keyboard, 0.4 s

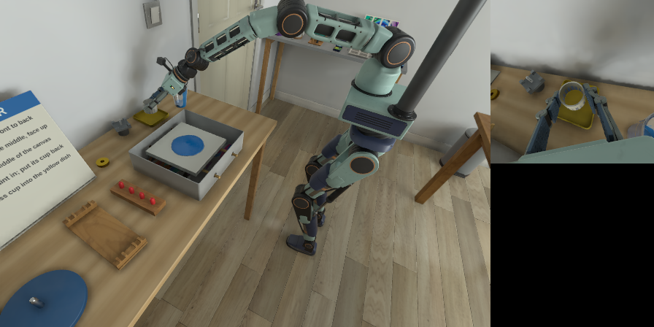R -338 571 892, -71 70 -2, -3 0 100, 53. Base. Camera 641, 7 70 71, 100 -9 0

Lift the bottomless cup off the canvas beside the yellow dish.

> a6 f8 s1 x2
